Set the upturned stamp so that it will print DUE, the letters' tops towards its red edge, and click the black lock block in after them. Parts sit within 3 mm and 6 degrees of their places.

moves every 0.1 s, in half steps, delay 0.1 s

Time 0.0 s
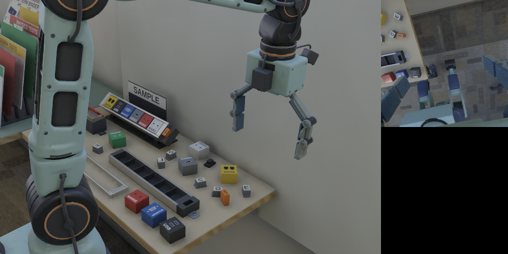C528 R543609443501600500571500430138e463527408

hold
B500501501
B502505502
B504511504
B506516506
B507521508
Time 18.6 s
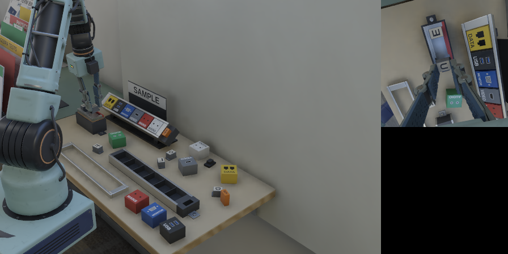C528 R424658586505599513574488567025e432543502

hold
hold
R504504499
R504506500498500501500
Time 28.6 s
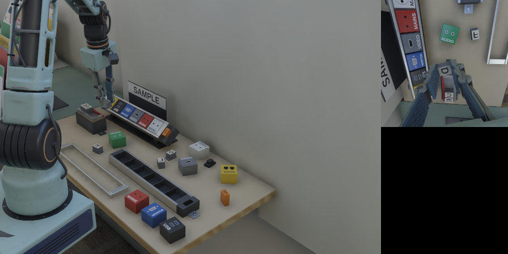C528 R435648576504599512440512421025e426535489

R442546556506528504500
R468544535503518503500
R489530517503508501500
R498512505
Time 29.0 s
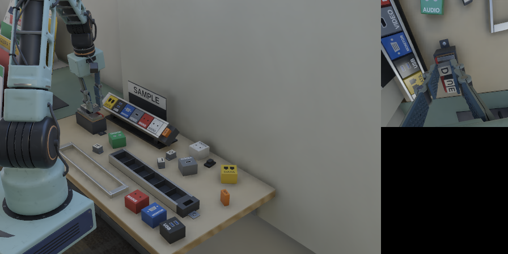C528 R424658586504599513427512433025e421541501

hold
hold
R502508499
R501514502
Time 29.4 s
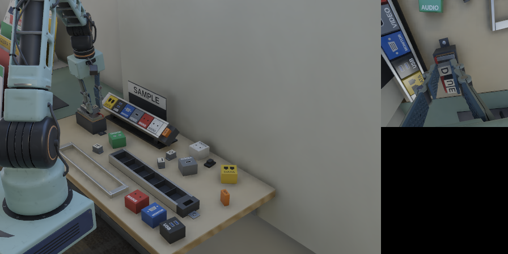C528 R424658586504599514427513433025e421542502

R501514502
R500510500
R500506494
R498504490
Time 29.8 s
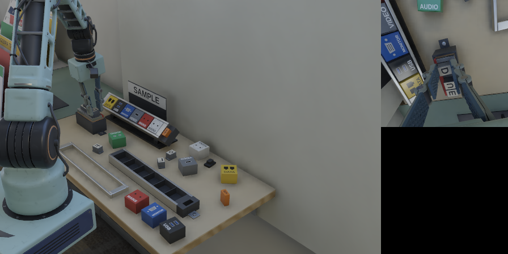C528 R424661586504599514427513433025e421543504

R498504494494500502500
R500504500487500505500
R501508504483500506500
R502512506483500506500
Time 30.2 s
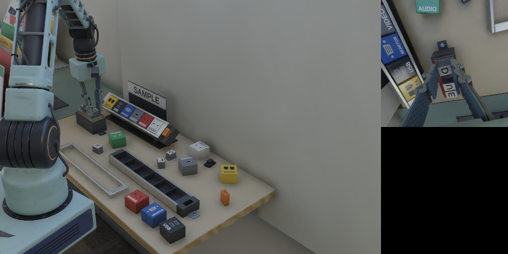C528 R424661586502600508426507433025e422544505

R500512504486500503500
R500514504492500501500
R496512508
R490512514
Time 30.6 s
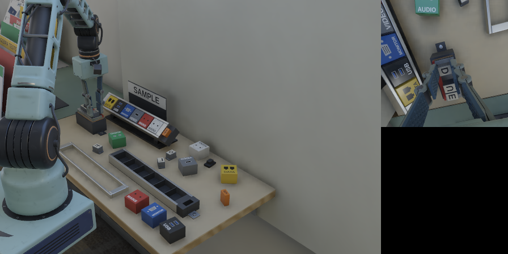C528 R425662587500600500426500433025e423549511

R484510519
R482508520
R485506516
R491504510501500502500
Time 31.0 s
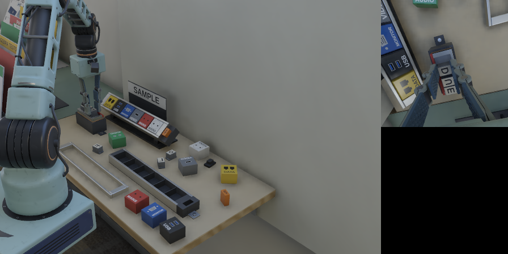C528 R422662590501600500426500433025e422550513

R496504506
hold
hold
hold
R500504500500500500510
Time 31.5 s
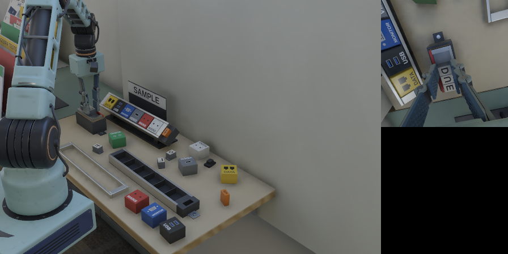C528 R421662591500600500426500433025e422551513

hold
hold
hold
R502490499500500500505
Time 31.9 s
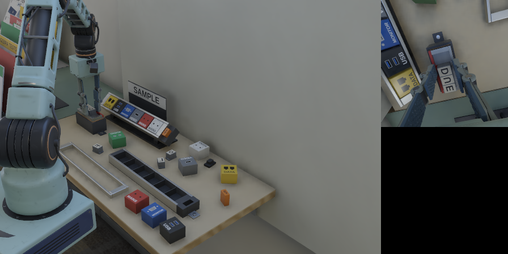C528 R421663591500600500426500433035e421551514

R504472499
R518458480
R541452449500498500500
R562456421e530448431
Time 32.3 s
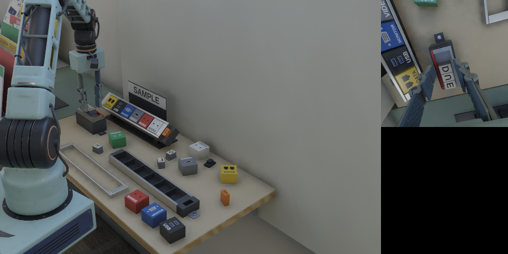C528 R422658590500600500426500433040e422548511

R577462409497496499500
R586470410497496499500
R591476413497496499500
R597480417497496499500
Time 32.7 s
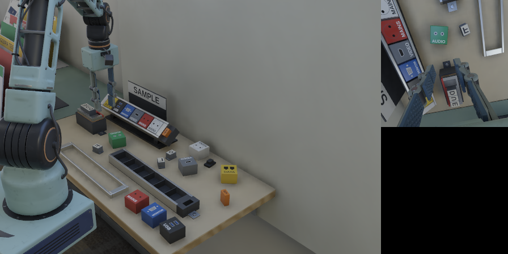C528 R438650572501600500428501431040e428538495

R604484423496494500500
R606490430496494500500
R609494438497496499500
R615496442497496497500
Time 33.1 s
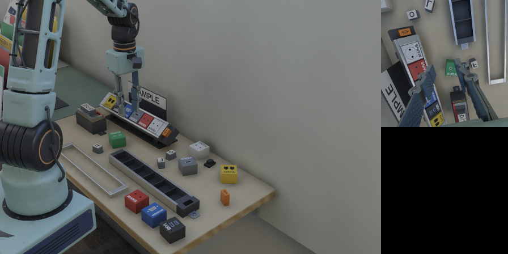C528 R460646555501600499431500428040e432533484

R616502446497494497500
R617510454
R623516458499496498500
R621524463499496498500
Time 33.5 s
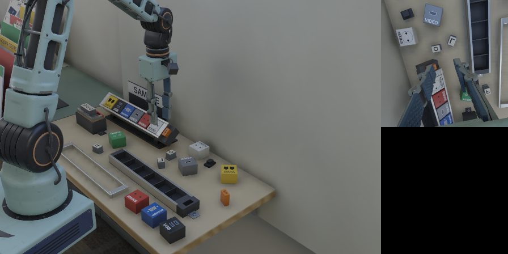C528 R486646544502600498433500426040e440534483

R618534467499496496500
R607550471499496496500
R588566478499496498500
R565570484
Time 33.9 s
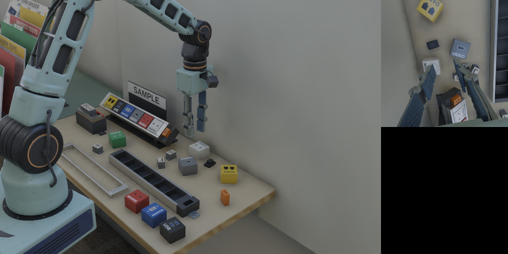C528 R511654537503600497436500424040e452540488

R533560492
R512538498
R502516499
hold
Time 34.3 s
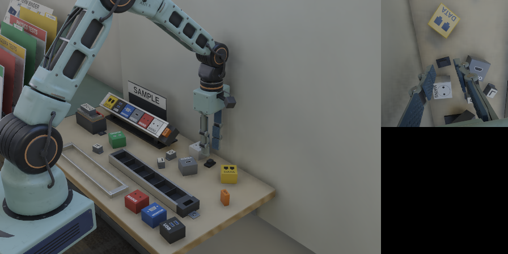C528 R520666535503600497436500423040e461547492

hold
R499500503
hold
hold
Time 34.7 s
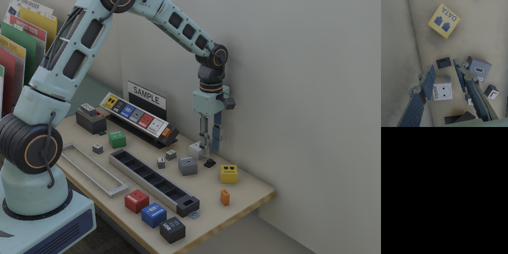C528 R520667535504600497436500423040e461547492

R499500503
hold
hold
hold
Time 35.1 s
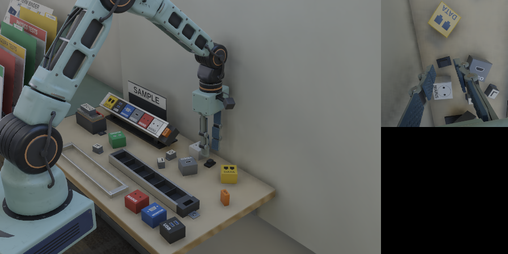C528 R520667535504600497436500423040e460547492

R503512501
R505526502498498501500
R504536500
R502538499
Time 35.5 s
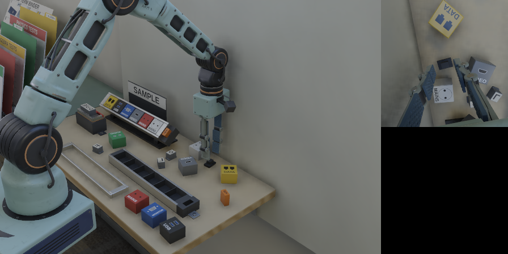C528 R521670535503600496437499422040e462548493

R502526499e511510502
R502516499499500498460e508506499
hold
hold
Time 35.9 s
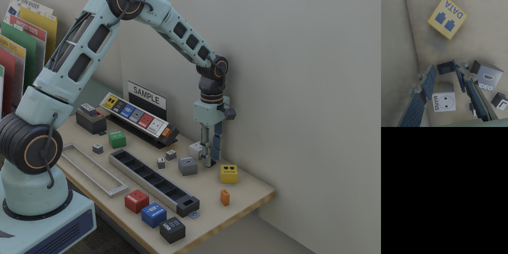C528 R521675535504600496437499422034e464551495

hold
hold
hold
R500498500
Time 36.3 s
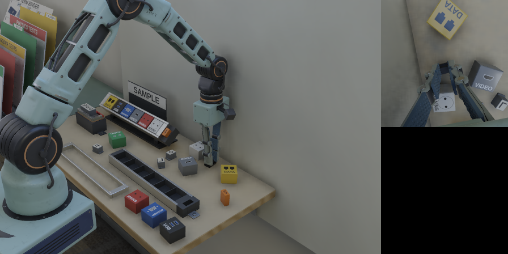C528 R521675535504600496437499422017e464551495

R499480503
R497458503
R485426506
R469406507
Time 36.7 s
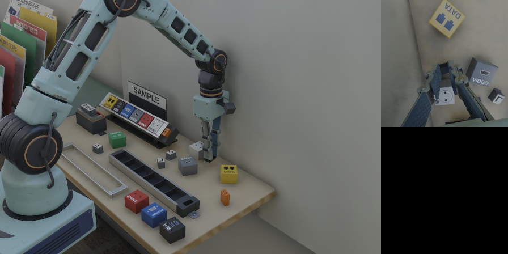C528 R520669535504600496437500422017e463549494

R441402514
R415416519
R395434527
R385450530499502503500
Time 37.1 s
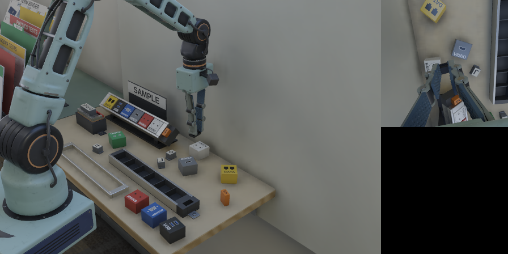C528 R506649539505600497437501422017e450539487

R382468533499504503500
R377480537501504502500
R378490544500506500500
R380496549498506501500
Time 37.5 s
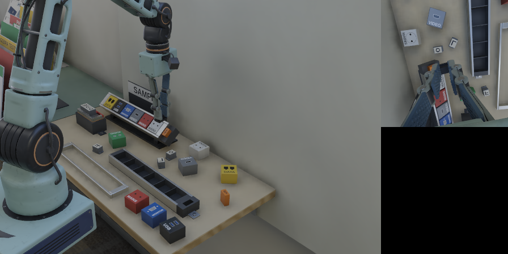C528 R480643546505600497435500424017e437533482

R384504556499506503500
R388510561501508502500
R393516568501508502500
R398520575500506500500
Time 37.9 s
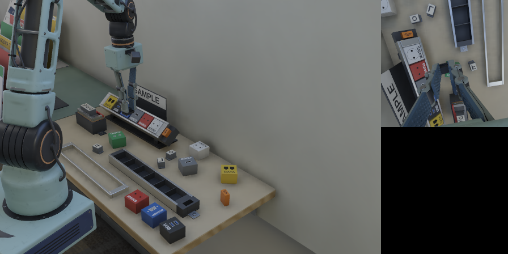C528 R454644558504600496431500428017e431533485

R404526581500506500500
R411530587503506501500
R420536588503504501500
R429538580503504501500
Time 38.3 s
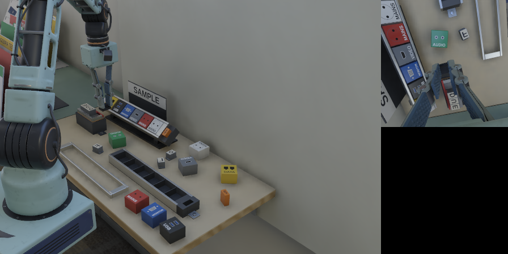C528 R434650576504600495427499431017e426540499

R450534559
R473526536e498524529
R491516516
R500506504
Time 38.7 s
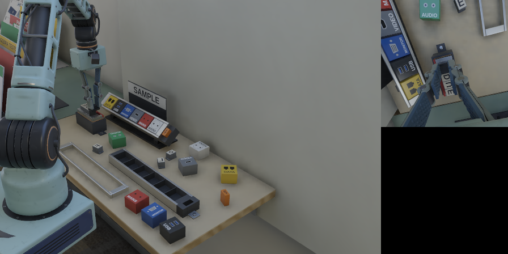C528 R424657587504600495426499432017e422548510

hold
hold
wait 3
R502498499
hold
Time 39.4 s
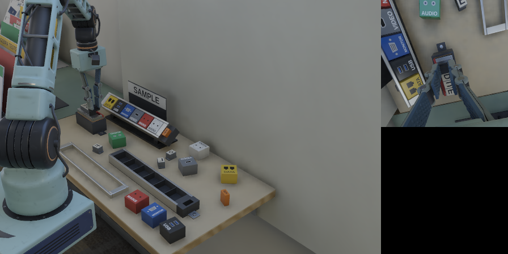C528 R424657587503600496426500432017e423549510

R501500497
hold
R500500500
R501504502
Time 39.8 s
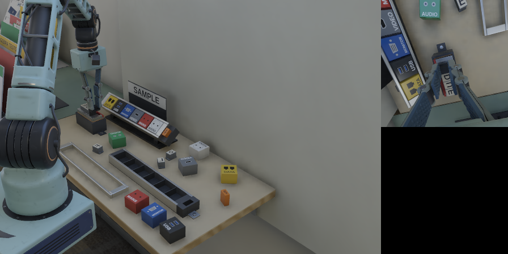C528 R425657587503600496426500432017e423548510

R499514503
R499520503
R499520503
R501520502
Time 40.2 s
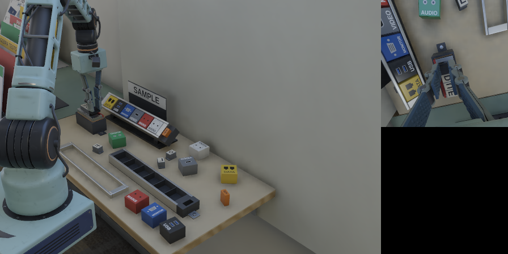C528 R424659587503600496426499432017e423549511

R500520500
R500520500
R500522500
R500526500
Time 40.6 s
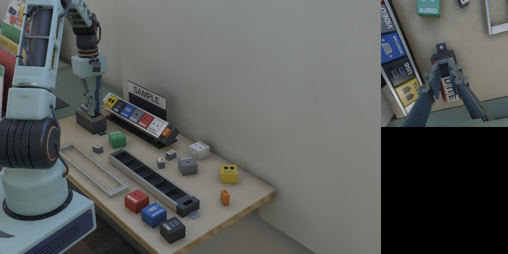C528 R424663587503600496426500432017e423551513

R500524500499500498500
R500518500
R500508500
R500502500
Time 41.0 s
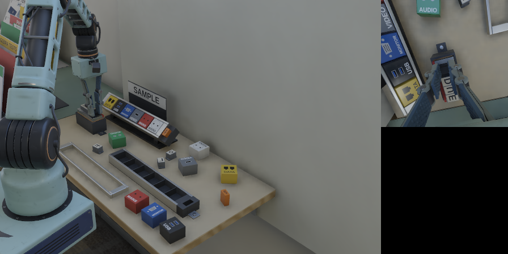C528 R424663587504600496426500432017e422551513

R500496500
R500494500
hold
R500496500
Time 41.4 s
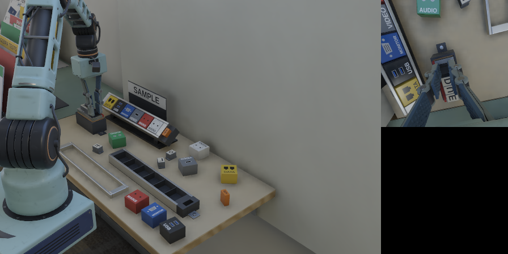C528 R424662587504600496426500432017e422551513

hold
hold
hold
R500504500
R500508500500500500511
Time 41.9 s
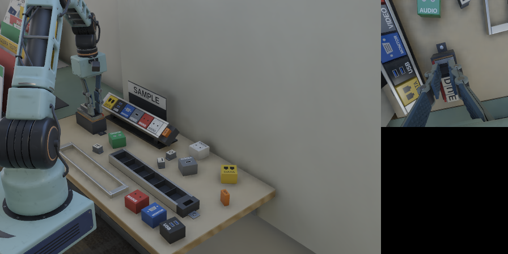C528 R424662587504600496426500432017e422550513

hold
hold
hold
R500498500501500502517
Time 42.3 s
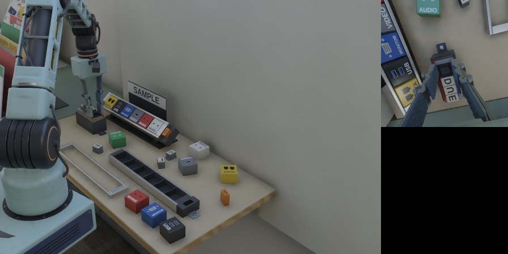C528 R424663587504600496426500432028e422551513

R500490500
R499474498500500500540
R492444496500500500540
R486414492501500502540
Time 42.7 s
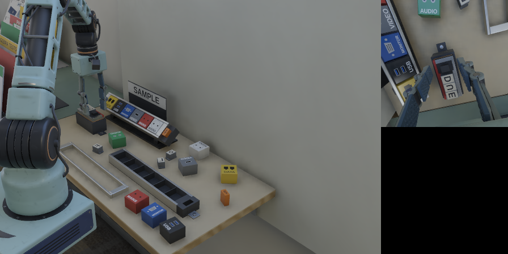C528 R424659587504600496426500432060e422550512

R473398485503500503540
R464394477503500503530
R460412474503500503500
R469436480
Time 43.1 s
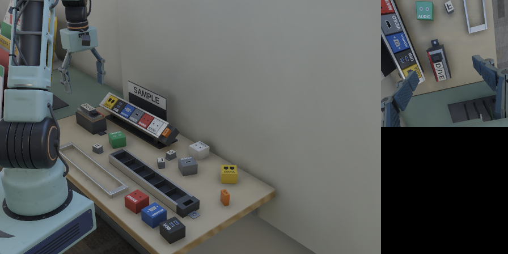C528 R418637583501600499427500432110e421542502

R478460487501500502500
R487478494
R497492497
hold
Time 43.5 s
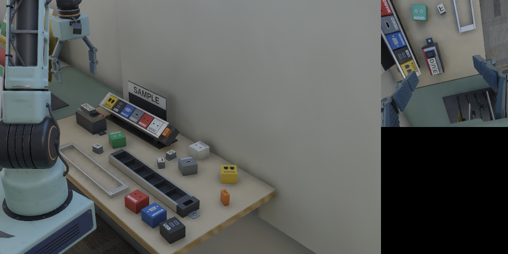C528 R414629580500600500427500432110e419538495

hold
hold
hold
hold
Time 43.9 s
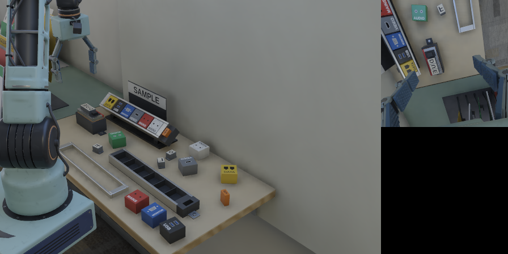C528 R414629580500600500426500432110e419538495

hold
hold
hold
hold
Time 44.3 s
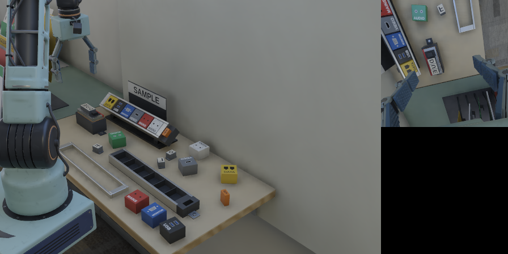C528 R414629580500600500426500432110e419538495

done
